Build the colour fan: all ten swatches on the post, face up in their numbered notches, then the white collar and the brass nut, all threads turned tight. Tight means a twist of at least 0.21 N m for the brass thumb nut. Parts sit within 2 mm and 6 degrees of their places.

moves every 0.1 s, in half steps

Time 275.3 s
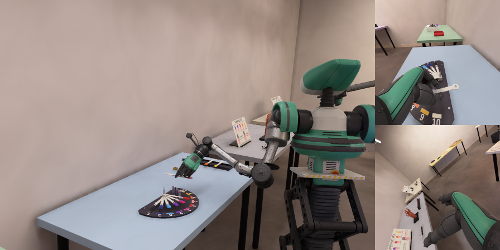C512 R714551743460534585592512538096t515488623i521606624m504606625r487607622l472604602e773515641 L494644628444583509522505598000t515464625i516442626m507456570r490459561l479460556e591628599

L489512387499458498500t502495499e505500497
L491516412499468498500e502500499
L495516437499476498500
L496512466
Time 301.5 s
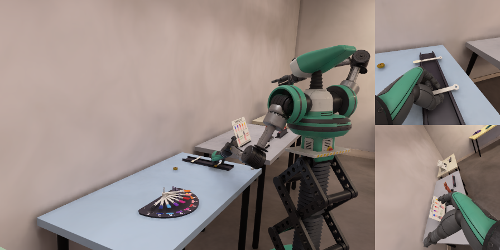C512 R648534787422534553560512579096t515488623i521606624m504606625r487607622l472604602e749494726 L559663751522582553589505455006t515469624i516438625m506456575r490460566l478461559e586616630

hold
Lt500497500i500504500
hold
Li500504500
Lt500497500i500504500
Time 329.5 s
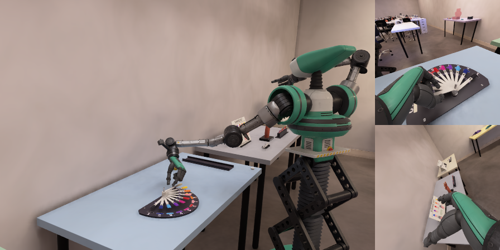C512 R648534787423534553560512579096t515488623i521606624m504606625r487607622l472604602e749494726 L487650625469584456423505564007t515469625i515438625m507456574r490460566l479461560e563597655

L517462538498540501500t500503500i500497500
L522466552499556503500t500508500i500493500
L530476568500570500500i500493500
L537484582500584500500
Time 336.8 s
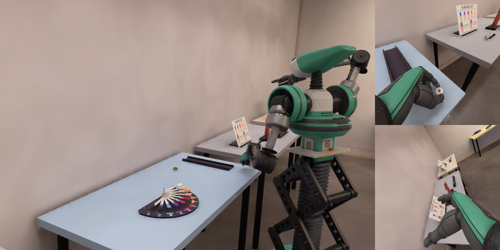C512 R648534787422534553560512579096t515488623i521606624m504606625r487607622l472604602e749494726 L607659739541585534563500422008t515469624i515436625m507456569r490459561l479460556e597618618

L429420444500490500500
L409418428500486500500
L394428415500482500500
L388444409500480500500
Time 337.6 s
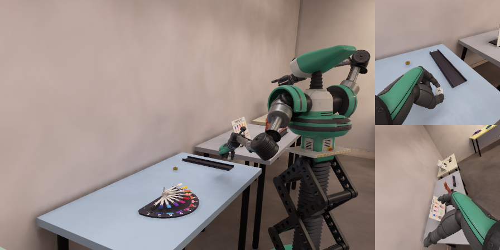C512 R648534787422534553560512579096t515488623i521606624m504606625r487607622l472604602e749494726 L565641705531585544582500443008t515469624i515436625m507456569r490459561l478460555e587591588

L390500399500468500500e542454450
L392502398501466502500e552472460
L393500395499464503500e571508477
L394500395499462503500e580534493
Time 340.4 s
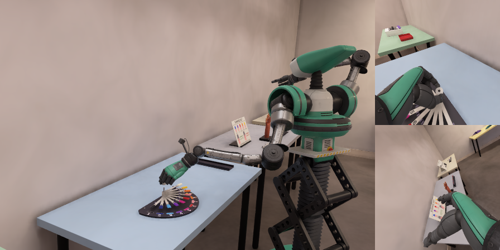C512 R648534787422534553560512579096t515488623i521606624m504606625r487607622l472604602e749494726 L479645612462585537571501571008t515469624i515436625m507456569r490459561l478460555e599605594

L501506497502500499500
L501510497
L501512497504498498500
L501512497e498496496
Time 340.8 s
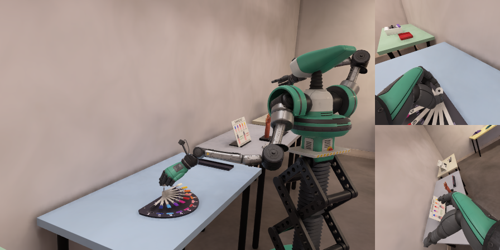C512 R648534787422534553560512579096t515488623i521606624m504606625r487607622l472604602e749494726 L479647611462585538570500571008t515469624i515436625m507456569r490459561l478460555e599605595

L501510497e498496496
L501506497
L502506499
L500506500
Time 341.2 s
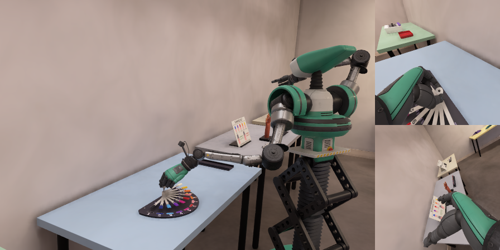C512 R648534787422534553560512579096t515488623i521606624m504606625r487607622l472604602e749494726 L480649611462585538570499571008t515469624i515436625m507456569r490459561l478460555e599605594

L500508500
L500508500
L500510500
L500510500
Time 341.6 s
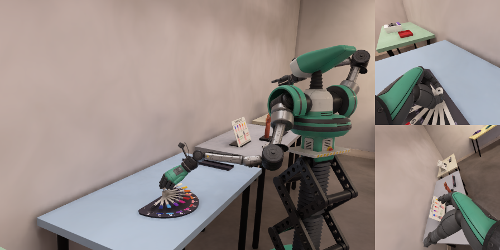C512 R648534787422534553560512579096t515488623i521606624m504606625r487607622l472604602e749494726 L480651611463585538570499571008t515469624i515436625m507456569r490459561l478460555e599605595

L500510500
L502510499
L502512499
L502512499
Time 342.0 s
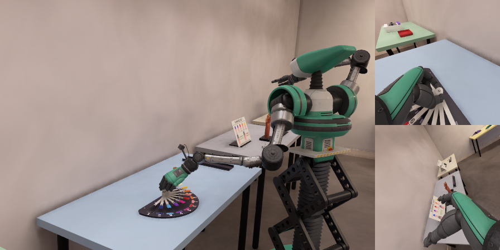C512 R648534787422534553560512579096t515488623i521606624m504606625r487607622l472604602e749494726 L480653611462585538570499571008t515469624i515436625m507456569r490459561l478460555e599606596

L500508500
L500504500
hold
hold
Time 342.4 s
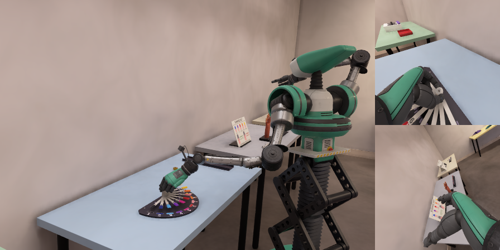C512 R648534787422534553560512579096t515488623i521606624m504606625r487607622l472604602e749494726 L480654611463585538570499571008t515469624i515436625m507456569r490459561l478460555e599606596

hold
Lt500498499i500502499
Lt500499500i500501500
L500498500t500501500i500499500
Lt500502500i500498500
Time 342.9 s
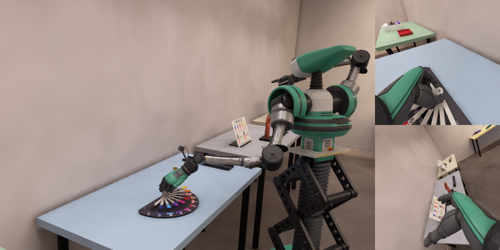C512 R648534787422534553560512579096t515488623i521606624m504606625r487607622l472604602e749494726 L480654611462585538570499571009t515470625i515435626m507456569r490459561l478460555e599606596

Lt500502500i500498500
Lt500503500i500497500
Lt500508500i500493500m500500502r500500502l500500501
Li500495500l500501502
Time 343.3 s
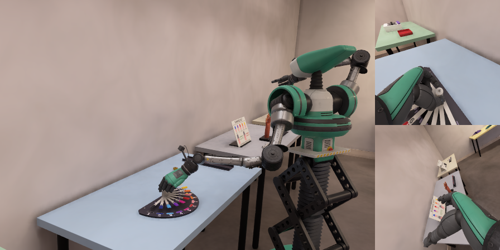C512 R648534787422534553560512579096t515488623i521606624m504606625r487607622l472604602e749494726 L480654611462585538570499571018t515475624i515430625m507456570r490459562l478460556e599606596

Lm500500502l501501503
Lm500500504r500500502
Ll500500502
L500498500r500500502
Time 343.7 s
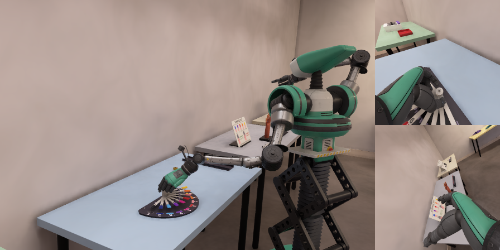C512 R648534787422534553560512579096t515488623i521606624m504606625r487607622l472604602e749494726 L480654611462585538570499571021t515478624i515428625m507456574r490459564l479461559e599606596

L500488500l500500501
L500466500r500501502
L501442502
L504422507
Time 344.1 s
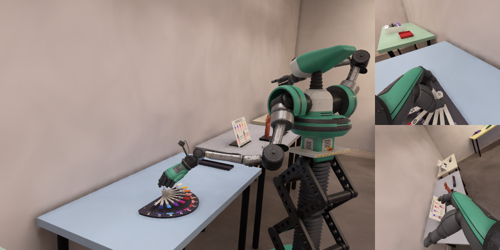C512 R648534787422534553560512579096t515488623i521606624m504606625r487607622l472604602e749494726 L480646611462585538570499572021t515478624i515428625m507456574r491460566l479461560e599605595

L516416519502502499500e506480477
L534420536502508499500
L553432556499512498500
L570442576499514498500
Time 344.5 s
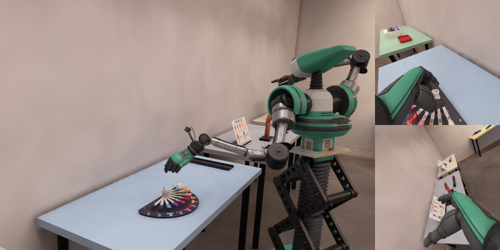C512 R648534787423534553560512579096t515488623i521606624m504606625r487607622l472604602e749494726 L488631619465585540573499568021t515478624i515428625m507456574r491460566l479461560e603602590

L581448584500516500500e542500490
L586450589500518500500e539498489
L582452586502516499500e531498491
L574456579502514499500e522500495
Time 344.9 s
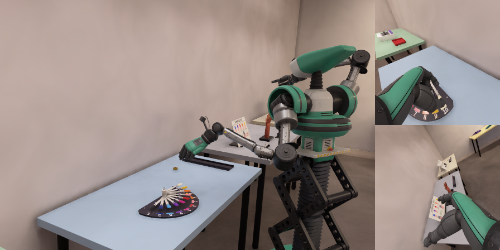C512 R648534787423534553560512579096t515488623i521606624m504606625r487607622l472604602e749494726 L505620636468585543580499560021t515478624i515428625m507456574r491460566l479461560e611602588

L561464566501512497500e513498495
L544474547499510498500
L526486529
L511496512502504499500
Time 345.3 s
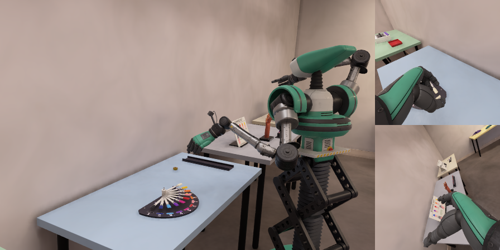C512 R648534787422534553560512579096t515488623i521606624m504606625r487607622l472604602e749494726 L513615645471585544583499556021t515478624i515428625m507456574r491460566l479461560e613602588

hold
hold
hold
hold
Ri501500500r500494501l500499500
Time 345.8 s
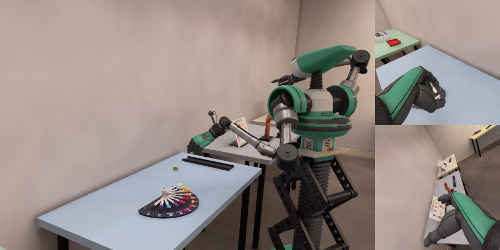C512 R648534787422534553560512579096t515488623i521606624m504606625r487607622l472604602e749494726 L513615645472585545584499555021t515478624i515428625m507456574r491460566l479461560e613602588

Ri502500500m501500500r500467498l502482507
Rm502500500r502439474l505451500
Ri502500500r502446453l507438474
Rr504471452l505457452
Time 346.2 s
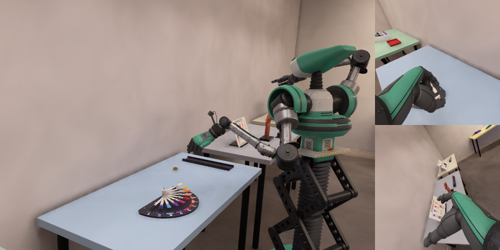C512 R648534787422534553560512579096t515488623i524605624m506606625r490542586l477543590e749494726 L513615645472585545584499555021t515478624i515428625m507456574r491460566l479461560e613602588

Rr502494474l504485462 L502498499
Rr500499492l500502483
Rr500500498l500502495
Rr500500496l500501497 B500501501
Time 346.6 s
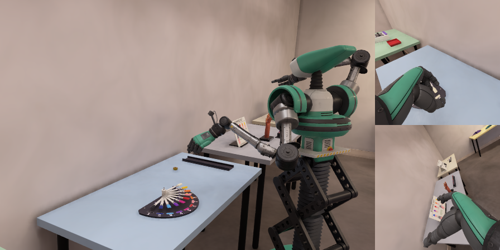C512 R648534787422534553560512579096t515488623i524605624m506606625r490540570l478539561e749494726 L513615645472585545584499555021t515478624i515428625m507456574r491460566l479461560e613602588

B500506507
B500513515
B500521523
B501528531
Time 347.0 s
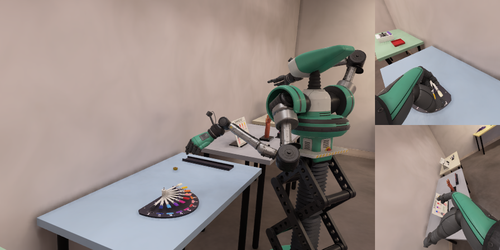C512 R638534783420534549556512582096t515488623i524605624m506606625r490540567l479539560e743494727 L510615635469585544581499559021t515478624i515428625m507456574r491460566l479461560e612602584

L494504496 B501534539
B500540546
B499546552
B499551558
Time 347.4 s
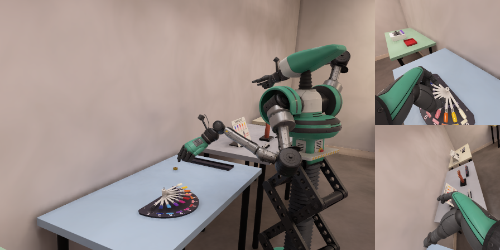C512 R607534769414534538544512589096t515488623i524605624m506606625r490540567l479539560e720494727 L500615604464585539572499569021t515478624i515428625m507456574r491460566l479461560e608602569

B499554562
B499557565
B498559567
B498560569
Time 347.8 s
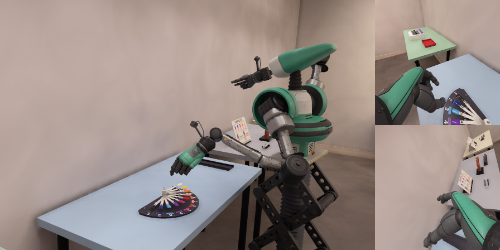C512 R568534742409534522527512596096t515488623i524605624m506606625r490540567l479539560e689494722 L494615560457585532558499581021t515478624i515428625m507456574r491460566l479461560e607602546

B498560569
B499559568
B499557566
B499555563
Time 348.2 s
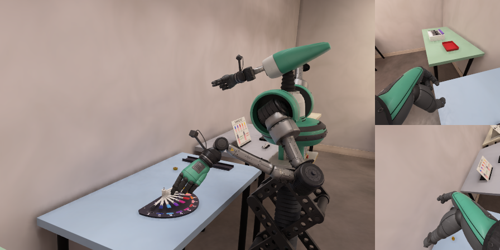C512 R535534707406534504508512599096t515488623i524605624m506606625r490540567l479539560e657494711 L497615514452585523541498591021t515478624i515428625m507456574r491460566l479461560e611602522

B499551558
B499546553
B500541547
B500535540
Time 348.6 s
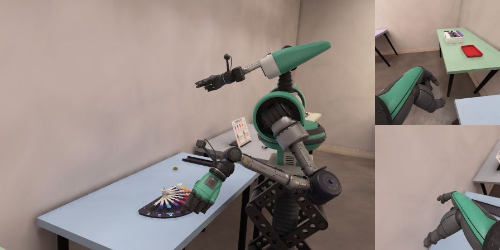C512 R515533676407534490494511599096t515488623i524605624m506606625r490540567l479539560e633494697 L505615480449585516528498596021t515478624i515428625m507456574r491460566l479461560e617602504

B500529532
B500522525
B501515517
hold
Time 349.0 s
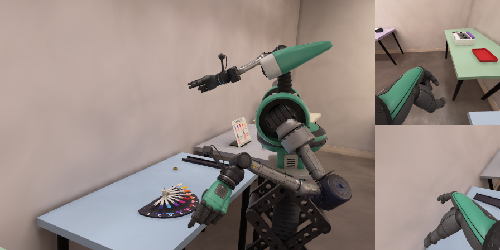C512 R507533661407534484487511599096t515488623i524605624m506606625r490540567l479539560e622494689 L510616465448585513521498598021t515478624i515428625m507456574r491460566l479461560e621602496

hold
hold
hold
hold
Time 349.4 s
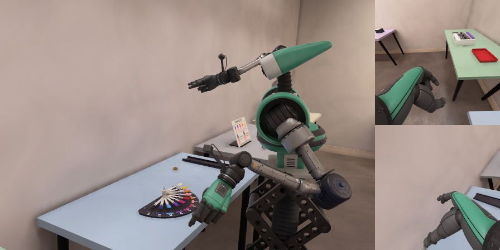C512 R507534663407534484487512598096t515488623i524605624m506606625r490540567l479539560e622494689 L510615467448585512521499598021t515478624i515428625m507456574r491460566l479461560e621602496

hold
hold
hold
hold
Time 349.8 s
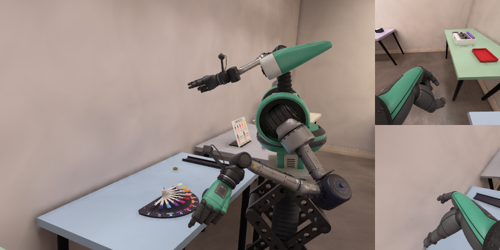C512 R507534662407534484487512598096t515488623i524605624m506606625r490540567l479539560e622494689 L510615466448585513521498598021t515478624i515428625m507456574r491460566l479461560e621602495

R500504504496500500500t500504501i500493501m500496500e497508513
R499508507489500497500t500510501i500487501m500490500e496522527
R494516514477500494500t500511501i500486500m500488500e493538544
R489526523464500491500t500513500i500489500m500488500e496548549
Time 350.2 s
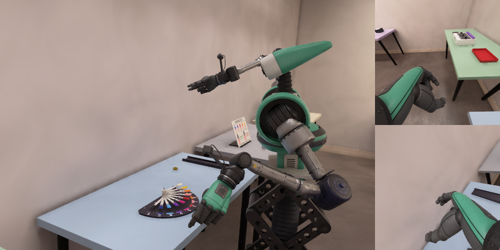C512 R506536664408534480488523597080t515498624i524591625m506595625r490540567l479539560e621498694 L510615466448585513521498598021t515478624i515428625m507456574r491460566l479461560e621602495

R487538531450500490500t500512500i500488500m500488500
R487548536435500488500t500512500i500487500m500488500
R485554537424502487500t500513500i500488500m500488500
R482558536417504486500t500511500i500495500m501488500
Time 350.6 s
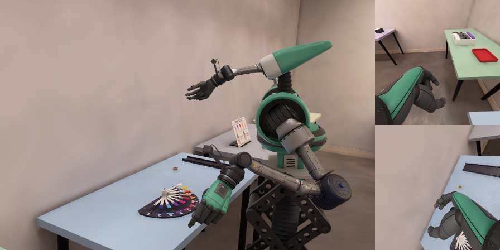C512 R503545671411529466492565575049t515514624i524576625m506580625r490540567l479539560e622511705 L510615466448585513521498598021t515478624i515428625m507456574r491460566l479461560e621602495

R483562538414506486500t500508500i500496500m501495500
R485564537414508486500t500502500i500498500m500496500
R490566537416510485500t500498500i500499500m500499500
R491568536418514484500t500505499i499497499m500495499r500501499l500500499
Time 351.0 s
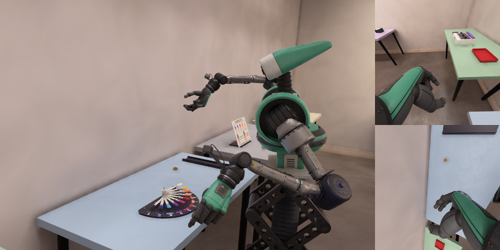C512 R501558678410514458503597524042t515518624i524574625m506575625r490540566l479539560e623528714 L510615466448585513521498598021t515478624i515428625m507456574r491460566l479461560e621602495

R496570536419516483500t500502500i499500500m500499500
R500570536420518485500t500504500i500498500m500498500
R504568534420522485500t500499500i501501500m500501500
R508566534421524486500m500501500l500500501
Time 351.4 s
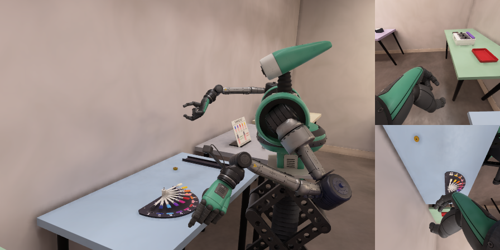C512 R500572686406501467513593466037t515521624i524572625m506573625r490541566l478539559e625542717 L510615466448585513521499598021t515478624i515428625m507456574r491460566l479461560e621602495

R511564535423528490500
R512562537424532492500
R510562537427540493500
R510562537427544494500e537560490
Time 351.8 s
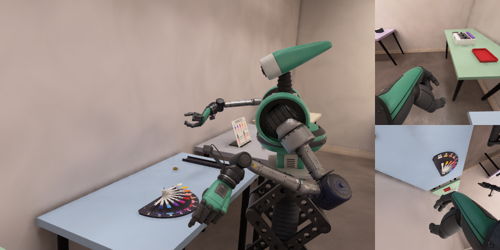C512 R502585695400495493503562422039t515520624i524573625m506574625r490541566l478539560e631556717 L510615466448585513521499598021t515478624i515428625m507456574r491460566l479461560e621602495

R510562537428550496500
R508564538428554496500
R503564532430558495500
R497564529430560495500
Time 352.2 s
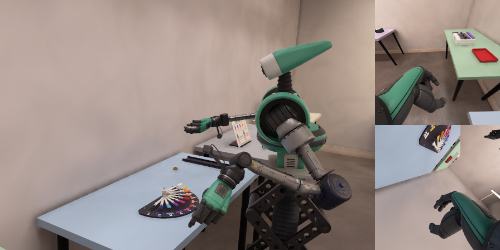C512 R504598704406504532469517407039t515520624i524573625m506574625r490541566l478539560e638570713 L510615466448585513521499598021t515478624i515428625m507456574r491460566l479461560e621602495

R489564523427560494500
R481564519427560494500
R471564513428560492500
R463564512430558491500
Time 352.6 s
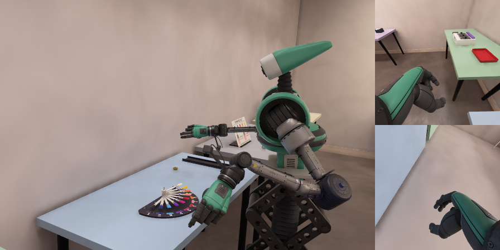C512 R500613709427533560432476430039t515520624i524573625m506574625r490541566l478539560e637591704 L510615466448585513521499598021t515478624i515428625m507456574r491460566l479461560e621602495

R454566515431556488500
R449570519434554485500
R448574529434554480500
R452580538434552476500
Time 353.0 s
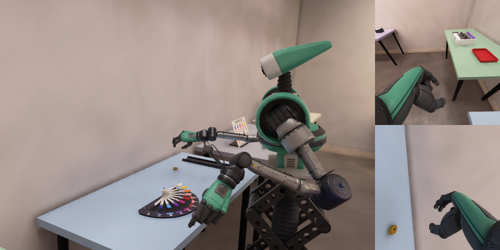C512 R492630714456569557410462477039t515520624i524573625m506574625r490541566l478539560e621606694 L510615466448585513521499598021t515478624i515428625m507456574r491460566l479461560e621602495

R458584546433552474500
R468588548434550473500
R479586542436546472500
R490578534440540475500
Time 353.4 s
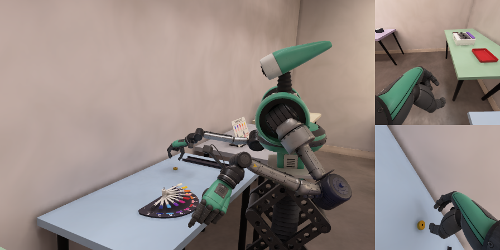C512 R487650720487595527404481522039t515520624i524573625m506574625r490541566l478539560e602609688 L510615466448585513521499598021t515478624i515428625m507456574r491460566l479461560e621602495

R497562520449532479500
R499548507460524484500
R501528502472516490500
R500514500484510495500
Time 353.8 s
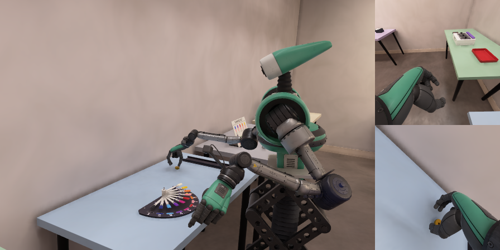C512 R487659721500600501408499540039t515520624i524573625m506574625r490541566l478539560e591607686 L510615466448585513521499598021t515478624i515428625m507456574r491460566l479461560e621602495

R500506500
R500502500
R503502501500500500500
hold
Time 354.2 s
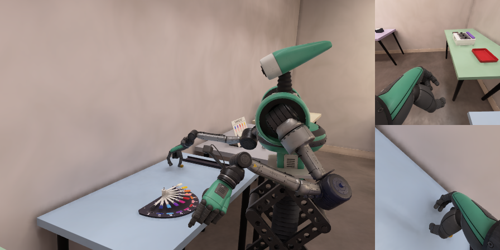C512 R488660720500600500409500541039t515520624i524573625m506574625r490541566l478539560e590607685 L510615466448585513521499598021t515478624i515428625m507456574r491460566l479461560e621602495

hold
hold
hold
R504498507500502500500
R510498520500504500500
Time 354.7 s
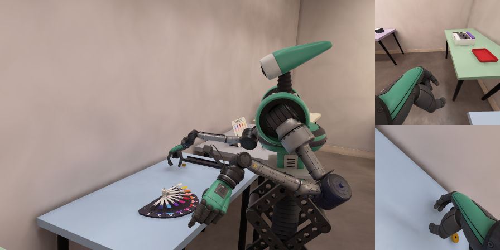C512 R488659721500600500409500541039t515520624i524573625m506574625r490541566l478539560e591607685 L510615466448585513521499598021t515478624i515428625m507456574r491460566l479461560e621602495

R522500538500508500500
R532500553500512500500
R540500565500514500500
R541502567500514500500
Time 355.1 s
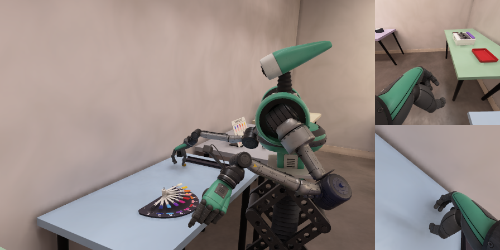C512 R495660732500600500413500549039t515520624i524573625m506574625r490541566l478539560e594606688 L510615466448585513521499598021t515478624i515428625m507456574r491460566l479461560e621602495

R535504559500512500500
R525504544500510500500
R515502526
R507502510
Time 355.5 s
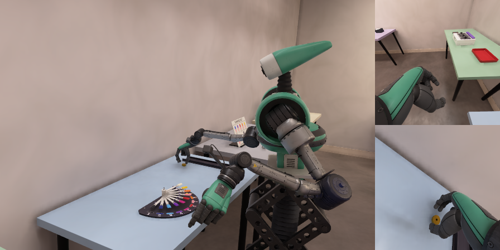C512 R500660740500600500416500554039t515520624i524573625m506574625r490541566l478539560e596605691 L510615466448585513521499598021t515478624i515428625m507456574r491460566l479461560e621602495

hold
hold
R500500500
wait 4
R501500502500502500500
R503502505
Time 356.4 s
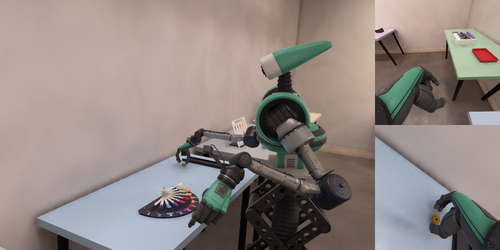C512 R500661740500600500416500554039t515520624i524573625m506574625r490541566l478539560e596605691 L510615466448585513521499598021t515478624i515428625m507456574r491460566l479461560e621602495

R505504509500502500500
R505506511
R507506510502502499500
R506506508
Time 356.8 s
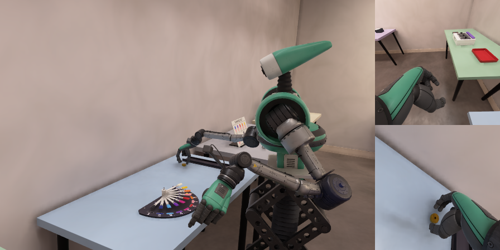C512 R501662742500600500416500555039t515520624i524573625m506574625r490541566l478539560e596605691 L510615466448585513521499598021t515478624i515428625m507456574r491460566l479461560e621602495

R506504508500502500500
R504506507
R502508504
R500512500
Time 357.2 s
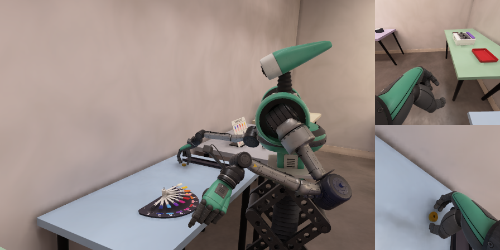C512 R502663743500600500417500556039t515520624i524573625m506574625r490541566l478539560e596605691 L510615466448585513521499598021t515478624i515428625m507456574r491460566l479461560e621602495

R500512500
R498510501
R499510503
R500510504
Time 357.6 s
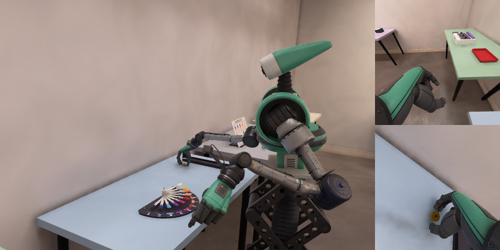C512 R501666744500600500417500556039t515520624i524573625m506574625r490541566l478539560e595605690 L510615466448585513521499598021t515478624i515428625m507456574r491460566l479461560e621602495

R500510504
R500508504
R500500500
R501500497
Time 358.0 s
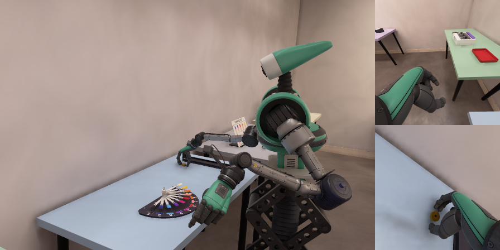C512 R501666744500600500417500556039t516519624i524573625m506574625r490541566l478539560e594604690 L510615466448585513521498598021t515478624i515428625m507456574r491460566l479461560e621602495

hold
hold
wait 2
Rt499502500i500499500m500498500
R500498500t499505500i500496500m500495500
